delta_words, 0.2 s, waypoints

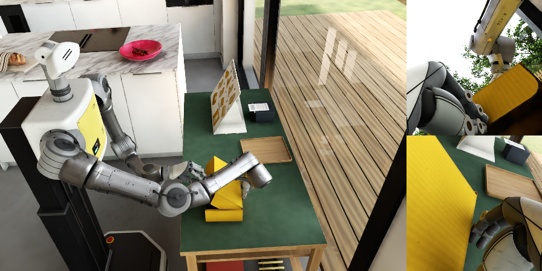R 123 1082 976, -24 97 0, 20 5 98, 44, tips 14 21 134, 26 81 135, 7 81 135, -11 43 72. L -52 1014 989, 82 57 -1, -57 82 1, 0, tips 17 -43 135, 25 -52 135, 7 -52 134, -11 -44 68. Base. Camera 1967, -3 61 79, 100 5 0

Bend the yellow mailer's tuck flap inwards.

R left 2 away 1 tipaway 0 open 1t500500500i501501500m500500500r500500501 L away 1 tipaway 0 open 1t501491498i499501499m500500500r500500500 B500500500
